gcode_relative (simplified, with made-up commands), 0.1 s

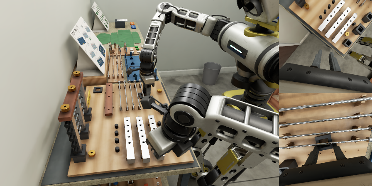R 411 -175 882, 0 0 -100, 12 -99 0, 45. L 442 288 1020, 10 -28 -95, -89 -45 4, 24. Base. Camera 538 584 1419, -10 -82 -57, -99 12 -1

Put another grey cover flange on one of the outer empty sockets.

T1 G91 G1 X-3.1 Y-0.1 Z2.2 A0.0 B0.0 C0.0 S35.4
